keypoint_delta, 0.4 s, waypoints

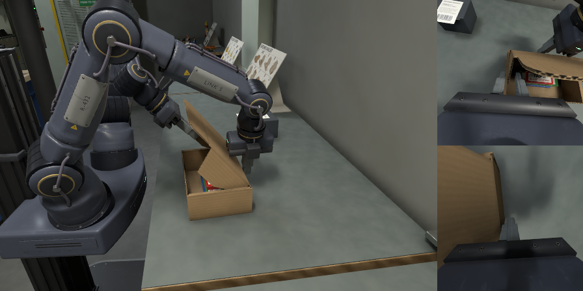R 63 405 687, -4 97 26, 99 0 16, 0. L -83 330 775, 67 73 11, 18 -2 -98, 21. Base. Camera 462, -1 43 90, 100 3 0

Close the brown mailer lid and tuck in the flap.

R499504500501501500501501500 L450441459508500463494502535 B500500500
